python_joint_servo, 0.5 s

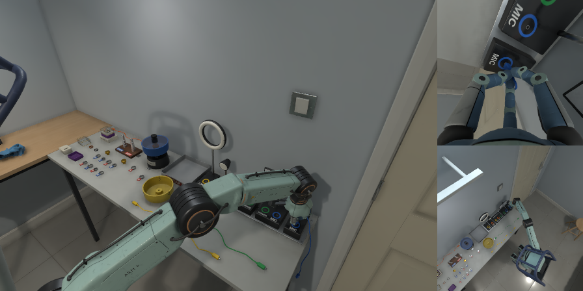R joints 29 49 45 16 60 -34, 646 -319 84, 32 -1 -95, 95 0 32, 0, tips 0 -4 144, 9 4 147, -9 5 147. Torso joints 177. Base. Camera -35 -437 818, 68 48 -54, 57 -82 -1
arm.servo_j([0.507, 0.852, 0.791, 0.273, 1.053, -0.589])
arm.gripper.move(0.000)
arm.move_thumb(0.000, -0.004, 0.144)
arm.move_index(0.009, 0.004, 0.147)
arm.move_middle(-0.009, 0.005, 0.147)
torso.move(0.177)
base.move(0.000, 0.000, 0.000)

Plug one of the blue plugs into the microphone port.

arm.servo_j([0.503, 0.879, 0.794, 0.274, 1.030, -0.592])
arm.gripper.move(0.022)
arm.move_thumb(0.000, 0.012, 0.133)
arm.move_index(-0.019, -0.012, 0.125)
arm.move_middle(0.020, -0.012, 0.125)
